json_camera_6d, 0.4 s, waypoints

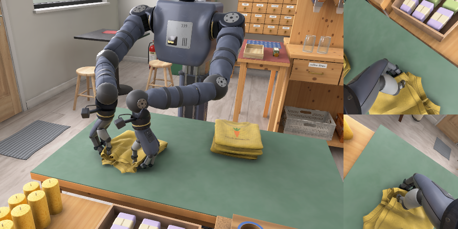R -228 137 1012, 39 90 19, -80 23 55, 2, tips 16 42 121, 21 59 124, 4 60 124, -13 58 122, -28 60 109. L -119 164 962, -44 69 57, -77 -62 16, 4, tips 16 -41 122, 21 -59 125, 4 -61 124, -13 -58 122, -28 -59 109. Base. Camera 583, 3 -90 -43
{"right": {"position": [-0.228, 0.137, 1.012], "rotation": [-0.459, 0.363, -0.811, -0.800, 0.228, 0.555], "gripper": 0.002, "thumb": [0.016, 0.042, 0.121], "index": [0.021, 0.059, 0.124], "middle": [0.004, 0.060, 0.124], "ring": [-0.013, 0.058, 0.122], "little": [-0.028, 0.060, 0.109]}, "left": {"position": [-0.119, 0.164, 0.962], "rotation": [-0.463, 0.365, -0.808, -0.767, -0.621, 0.159], "gripper": 0.004, "thumb": [0.016, -0.041, 0.122], "index": [0.021, -0.059, 0.125], "middle": [0.004, -0.061, 0.124], "ring": [-0.013, -0.058, 0.122], "little": [-0.028, -0.059, 0.109]}, "base": [0.000, 0.000, 0.000]}

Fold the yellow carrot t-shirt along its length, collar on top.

{"right": {"position": [-0.229, 0.136, 1.012], "rotation": [-0.459, 0.362, -0.811, -0.802, 0.224, 0.554], "gripper": 0.008, "thumb": [0.016, 0.038, 0.123], "index": [0.021, 0.060, 0.125], "middle": [0.004, 0.059, 0.125], "ring": [-0.013, 0.055, 0.122], "little": [-0.027, 0.057, 0.109]}, "left": {"position": [-0.119, 0.164, 0.962], "rotation": [-0.462, 0.365, -0.808, -0.769, -0.619, 0.160], "gripper": 0.007, "thumb": [0.016, -0.037, 0.124], "index": [0.021, -0.057, 0.125], "middle": [0.004, -0.061, 0.125], "ring": [-0.013, -0.056, 0.122], "little": [-0.028, -0.057, 0.109]}, "base": [-0.001, 0.000, 0.000]}
